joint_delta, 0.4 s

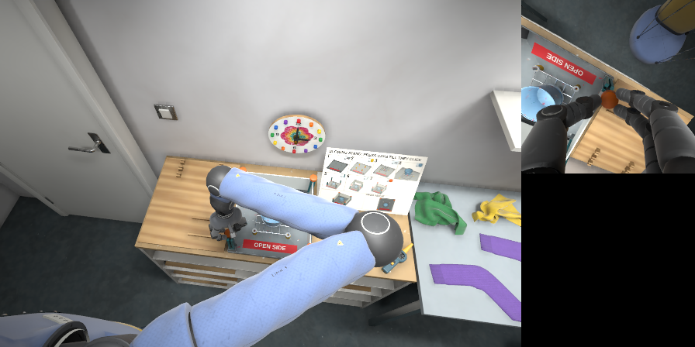R joints 96 60 -112 131 -74 -8 43, 535 -326 211, -1 2 -100, -43 90 2, 21, tips 0 -22 176, 15 22 177, -15 20 178. Torso joints 861. Base. Camera 131 -499 1312, 52 6 -85, 11 -99 0

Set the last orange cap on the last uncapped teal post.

R470497494484519474484485t500508497i500493498m500493498 B500500500
